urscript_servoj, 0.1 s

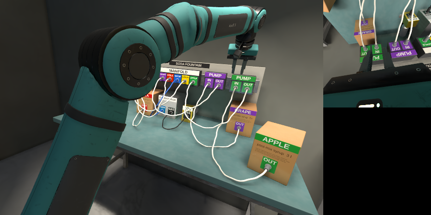R joints 30 20 57 14 74 -26, 849 -402 1146, 52 -4 -86, 8 100 0, 26. Base. Camera 8 -290 1198, 91 26 -31, 30 -95 6
servoj([0.5287, 0.3547, 1.0034, 0.2368, 1.2864, -0.4604])
rq_move(194)
set_base([0.000, 0.000, 0.0000])

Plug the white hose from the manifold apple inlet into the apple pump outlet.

servoj([0.5212, 0.2865, 1.0887, 0.3032, 1.3126, -0.5913])
set_base([0.000, 0.000, -0.0002])
